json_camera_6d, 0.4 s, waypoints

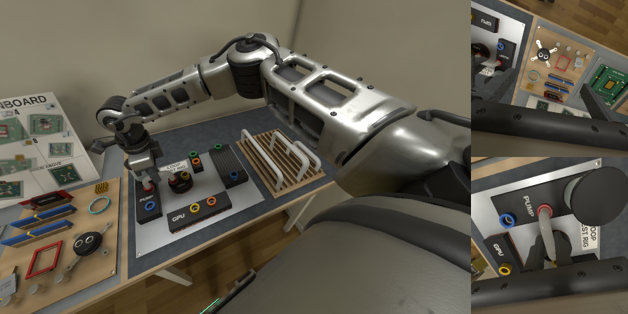R -241 56 477, 0 69 72, -42 -65 63, 17. L -390 59 186, 0 68 73, -84 40 -37, 110. Base. Head -33 47. Camera 471, 0 -68 -73
{"right": {"position": [-0.241, 0.056, 0.477], "rotation": [-0.907, 0.305, -0.291, -0.422, -0.655, 0.627], "gripper": 0.017}, "left": {"position": [-0.390, 0.059, 0.186], "rotation": [0.545, 0.613, -0.572, -0.838, 0.399, -0.372], "gripper": 0.110}, "base": [0.000, 0.000, 0.000], "head": [-0.575, 0.819]}

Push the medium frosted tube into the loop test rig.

{"right": {"position": [-0.242, 0.054, 0.474], "rotation": [-0.905, 0.311, -0.289, -0.425, -0.653, 0.627], "gripper": 0.032}, "left": {"position": [-0.390, 0.059, 0.186], "rotation": [0.545, 0.613, -0.572, -0.838, 0.399, -0.372], "gripper": 0.110}, "base": [0.000, 0.000, 0.000], "head": [-0.575, 0.819]}
